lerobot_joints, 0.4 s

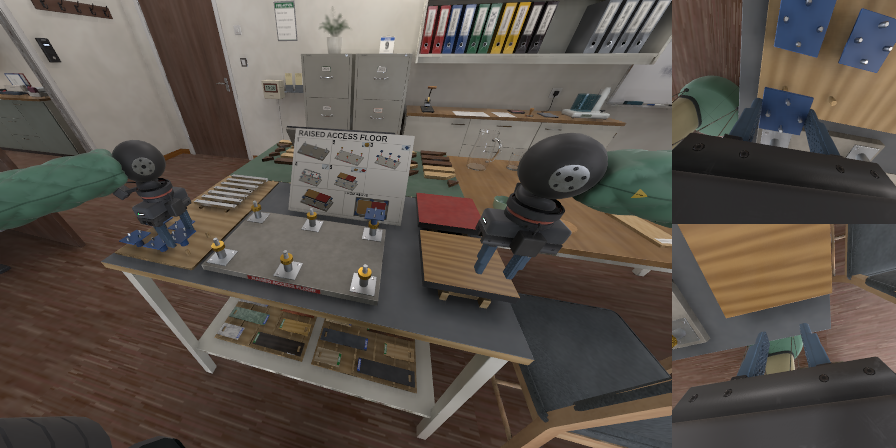R joints 100 62 -86 139 -77 95 -100, 498 -219 123, 0 0 -100, -3 -100 0, 42. L joints 104 93 -98 127 93 -95 -58, 517 536 63, 0 -1 -100, 100 -4 0, 55. Torso joints 520. Base. Camera 143 21 454, 78 17 -60, 21 -98 0
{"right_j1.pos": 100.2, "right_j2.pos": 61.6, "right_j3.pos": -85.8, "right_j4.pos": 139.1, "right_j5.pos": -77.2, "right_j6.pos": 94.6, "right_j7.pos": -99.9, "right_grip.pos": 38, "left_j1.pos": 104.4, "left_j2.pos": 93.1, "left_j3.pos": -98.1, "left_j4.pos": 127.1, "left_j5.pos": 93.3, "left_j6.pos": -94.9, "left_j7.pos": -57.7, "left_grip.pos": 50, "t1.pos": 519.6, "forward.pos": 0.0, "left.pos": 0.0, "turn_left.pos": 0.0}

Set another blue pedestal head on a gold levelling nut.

{"right_j1.pos": 100.2, "right_j2.pos": 61.5, "right_j3.pos": -85.8, "right_j4.pos": 139.1, "right_j5.pos": -77.2, "right_j6.pos": 94.6, "right_j7.pos": -99.9, "right_grip.pos": 38, "left_j1.pos": 107.6, "left_j2.pos": 86.9, "left_j3.pos": -94.6, "left_j4.pos": 130.9, "left_j5.pos": 99.4, "left_j6.pos": -98.7, "left_j7.pos": -47.3, "left_grip.pos": 41, "t1.pos": 519.7, "forward.pos": 0.0, "left.pos": 0.0, "turn_left.pos": 0.0}
